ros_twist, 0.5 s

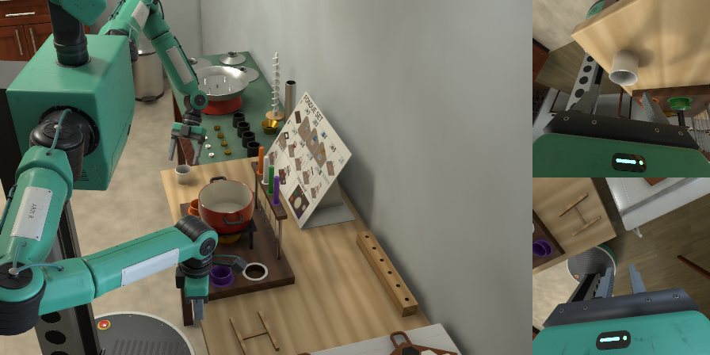R 382 -394 266, 0 1 -100, 9 -100 -1, 28. L 211 446 89, -17 -62 -76, 97 -26 0, 80. Base. Camera 551 -1348 1309, -2 81 -58, 100 4 2

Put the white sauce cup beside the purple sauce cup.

right_twist: {linear: {x: 0.000, y: 0.000, z: 0.000}, angular: {x: 0.00, y: 0.00, z: 0.00}}
right_gripper: {position: 0.028}
left_twist: {linear: {x: -0.001, y: -0.004, z: 0.000}, angular: {x: 0.00, y: 0.00, z: 0.00}}
left_gripper: {position: 0.080}
cmd_vel: {linear: {x: 0.000, y: 0.000}, angular: {z: 0.000}}
